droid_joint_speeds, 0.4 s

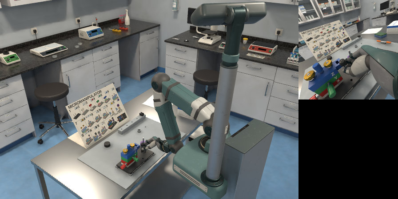R joints -4 66 139 -89 70, 475 68 109, 58 61 -54, 71 -70 -2, 2, tips 15 38 124, 24 54 126, 6 55 125. Torso joints 840. Base. Camera -471 874 1125, 65 -58 -49, -67 -74 0

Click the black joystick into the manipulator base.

[0.00, 0.11, -0.08, -0.01, -0.01, 1.00, 0.000, 0.000, 0.000, 0.000, 0.000, 0.000, 0.000, 0.000, 0.000, 0.000, 0.000, 0.000, 0.000]
